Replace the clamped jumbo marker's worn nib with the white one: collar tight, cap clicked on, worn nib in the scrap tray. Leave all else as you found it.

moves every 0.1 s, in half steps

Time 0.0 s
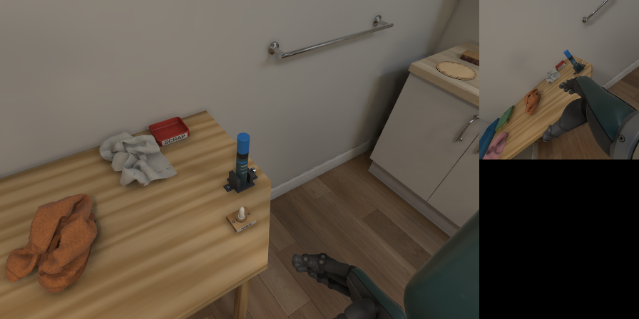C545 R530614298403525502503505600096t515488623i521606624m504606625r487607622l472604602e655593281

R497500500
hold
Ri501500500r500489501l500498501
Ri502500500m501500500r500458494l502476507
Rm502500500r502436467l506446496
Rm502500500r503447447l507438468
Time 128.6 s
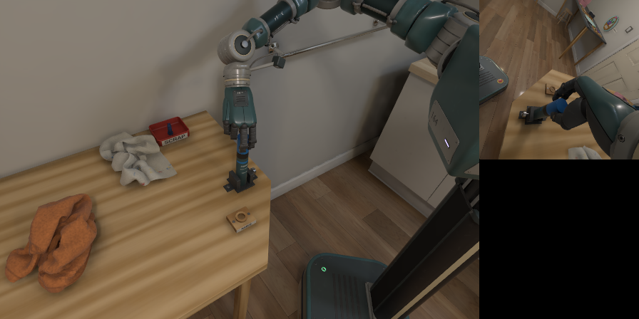C545 R507623396499600500514500401021t515526624i526562625m506565624r490543556l478542551e559551470

R504498499t503523493i496491498m500492498l500500499
R504494499t502516496i497493498m501495499
R504492499t501513497i498494499m500496499
R503492497t501509498i499496499m500497499
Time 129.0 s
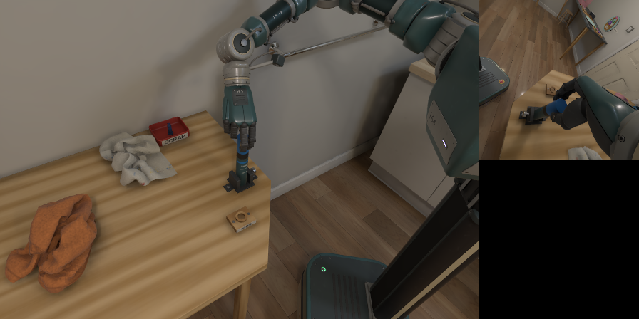C545 R507622397500600500514500401024t514526624i524563625m506566625r490544555l478542550e559551470

R503492497l500500501
Rt501508498r500500501
Rt501507499i499496499m500497499r500499501l501500501
Rt501506499i499497499r500499502l501499502
hold
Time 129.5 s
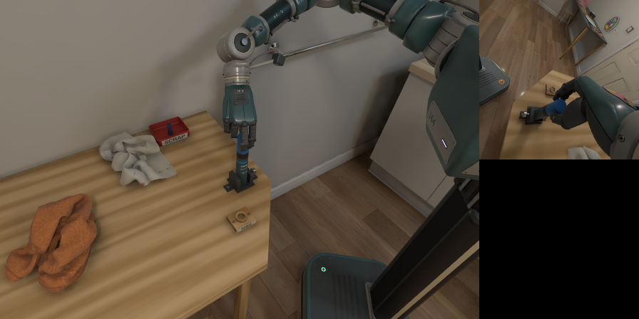C545 R507621397500600500514500401025t514525625i524564626m506567625r490543557l478541552e559550470

Rr500499502
Rt501506499l501500502
Rr500499502
Rl500499501
Rt500505499i500497499l500499501
R501494499t500504499i500498499m500498499
R501486499t500501500i500499500m500499500l500501500
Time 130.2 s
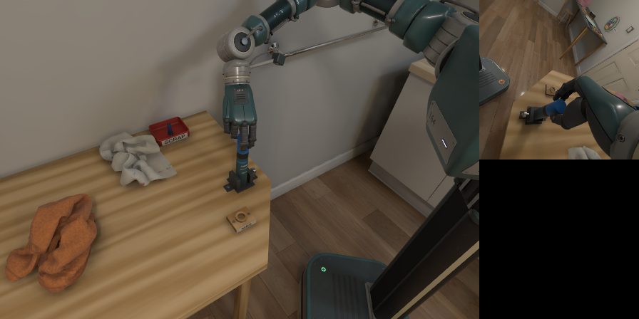C545 R507621397500600500514500401026t514525625i524564625m506567625r490541560l478540554e559550470

R501476499t500499500i500501500m500501500
R501468499t500498500i500501500m500501500
R503464497t500498500i500502500m500502500
R507462499t500497500i499503500m500502500
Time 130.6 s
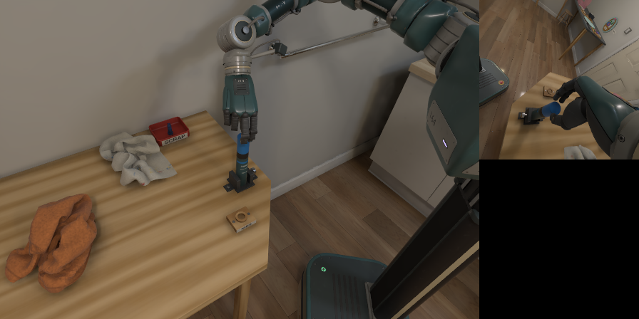C545 R507615397500600500514500401029t514523625i524565626m506569626r490541560l478541554e560547471

R516460500t500495500i499508500m500506500r500500502l500500501
R534466502t501491500i500513500m500511500r500498503l500500502
R554470503t501487500i500516500m500515500r500498503l501498503
R566468506t501485500i500517500m500516500r500499503l501498503
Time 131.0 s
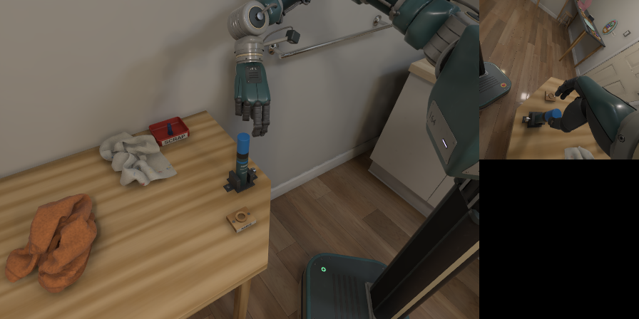C545 R515607398499600500514500401054t515512625i524581626m506582626r490540563l479540556e565544474

R569462506m500510500l501499503e546478528
R554466503t500494499r500500502l500500502
R533476501r500500502l500500502
R513488499
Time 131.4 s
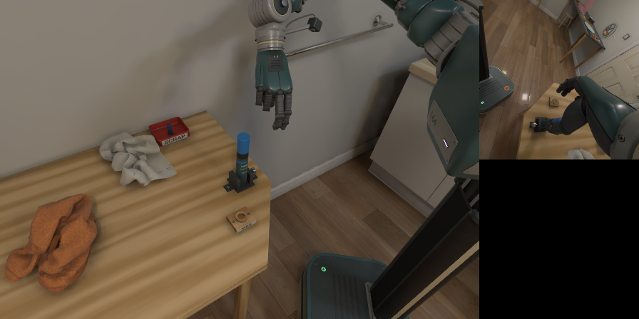C545 R524601399499600500514500401070t515504624i524589626m506589626r490540565l479539559e573540479

hold
hold
hold
hold
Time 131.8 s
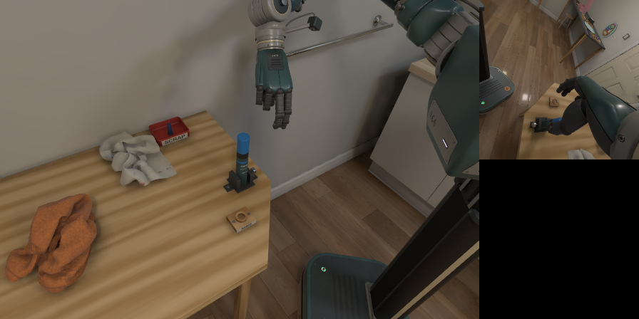C545 R524601399500600500514500401070t515504624i524590626m506589626r490540566l479539560e574540479

hold
hold
hold
hold
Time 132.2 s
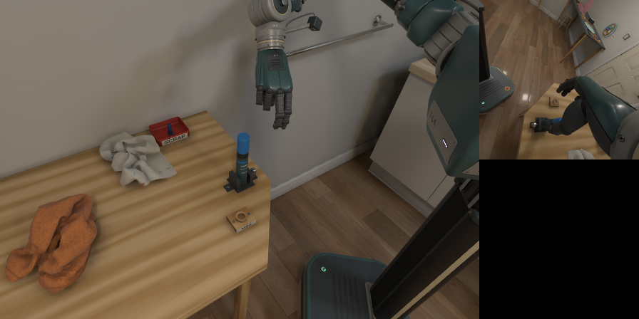C545 R524601399500600500514500401070t515504624i524590626m506589626r490540566l479539560e573540479

done
